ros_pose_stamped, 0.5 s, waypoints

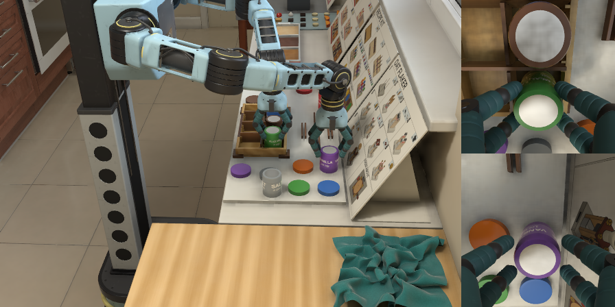R 576 -200 836, 0 0 -100, 100 0 0, 47, tips 18 -32 131, 19 32 131, -19 32 131, -19 -32 131. L 416 -104 834, 0 0 -100, 100 -1 0, 31, tips 19 24 130, 19 -23 131, -19 -24 130, -19 25 131. Base. Camera 480 -1524 1673, -11 84 -54, 99 10 -5
right_pose: {position: {x: 0.5762, y: -0.2004, z: 0.8357}, orientation: {x: -0.709, y: -0.705, z: 0.002, w: 0.001}}
right_gripper: {position: 0.0475}
right_thumb: {thumb_x: 0.0182, thumb_y: -0.0320, thumb_z: 0.1313}
right_index: {index_x: 0.0186, index_y: 0.0317, index_z: 0.1305}
right_middle: {middle_x: -0.0186, middle_y: 0.0319, middle_z: 0.1307}
right_ring: {ring_x: -0.0186, ring_y: -0.0316, ring_z: 0.1308}
left_pose: {position: {x: 0.4162, y: -0.1043, z: 0.8340}, orientation: {x: -0.710, y: -0.704, z: 0.001, w: 0.001}}
left_gripper: {position: 0.0309}
left_thumb: {thumb_x: 0.0191, thumb_y: 0.0237, thumb_z: 0.1300}
left_index: {index_x: 0.0186, index_y: -0.0235, index_z: 0.1306}
left_middle: {middle_x: -0.0186, middle_y: -0.0244, middle_z: 0.1304}
left_ring: {ring_x: -0.0186, ring_y: 0.0250, ring_z: 0.1309}
base: {forward: 0.0000, left: 0.0000, turn_left: 0.000}

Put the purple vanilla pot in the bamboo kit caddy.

right_pose: {position: {x: 0.5756, y: -0.2002, z: 0.8295}, orientation: {x: -0.709, y: -0.705, z: 0.001, w: 0.000}}
right_gripper: {position: 0.0407}
right_thumb: {thumb_x: 0.0182, thumb_y: -0.0270, thumb_z: 0.1313}
right_index: {index_x: 0.0186, index_y: 0.0267, index_z: 0.1315}
right_middle: {middle_x: -0.0186, middle_y: 0.0269, middle_z: 0.1317}
right_ring: {ring_x: -0.0186, ring_y: -0.0266, ring_z: 0.1318}
left_pose: {position: {x: 0.4163, y: -0.1043, z: 0.8325}, orientation: {x: -0.710, y: -0.704, z: 0.001, w: 0.000}}
left_gripper: {position: 0.0163}
left_thumb: {thumb_x: 0.0192, thumb_y: 0.0176, thumb_z: 0.1289}
left_index: {index_x: 0.0196, index_y: -0.0115, index_z: 0.1276}
left_middle: {middle_x: -0.0176, middle_y: -0.0124, middle_z: 0.1274}
left_ring: {ring_x: -0.0176, ring_y: 0.0119, ring_z: 0.1278}
base: {forward: -0.0001, left: 0.0000, turn_left: 0.000}
